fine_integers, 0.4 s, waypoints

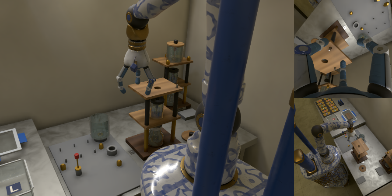R 416 27 315, 7 -3 -100, 92 39 5, 83, tips 0 -49 146, 42 24 147, -44 25 147. Base. Camera -299 462 676, 75 -51 -43, -55 -84 3
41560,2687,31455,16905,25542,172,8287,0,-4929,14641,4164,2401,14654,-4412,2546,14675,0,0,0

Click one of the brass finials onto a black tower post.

43682,11238,26944,12804,28002,123,5252,0,-3506,14642,2567,1462,14661,-2734,1606,14679,-8,17,-1
